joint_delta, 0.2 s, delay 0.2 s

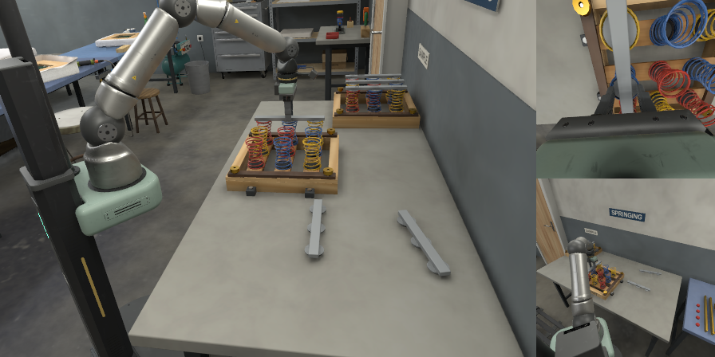R joints 8 38 -5 83 5 59 35, 622 -117 156, 0 1 -100, -76 -65 -1, 39. Torso joints 489. Base. Camera -252 -1086 628, 54 69 -48, 76 -64 -6

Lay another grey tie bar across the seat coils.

R549459512525487516389500 B500500500
